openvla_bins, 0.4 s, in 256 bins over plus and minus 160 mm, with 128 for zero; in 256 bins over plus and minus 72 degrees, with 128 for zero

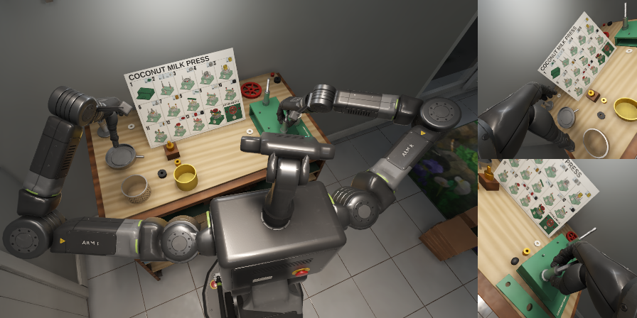R 177 -138 1091, -2 55 83, -63 -65 42, 14, tips 14 33 124, 24 61 126, 6 62 125, -9 41 58, -21 40 53. L -347 -92 846, -2 56 83, 1 83 -56, 96, tips 15 12 123, 21 -106 124, 4 -106 125, -13 -107 122, -28 -104 102. Base. Camera 977, 1 -55 -83

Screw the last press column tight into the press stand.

127 128 128 127 167 187 1 128 132 126 127 126 127 128 126 127 127 129 127 128 129 127 128 128 128 128 128 128 255 128 128 128 128 128 128 128 128 128 128 128 128 128 128 128 128 128 128
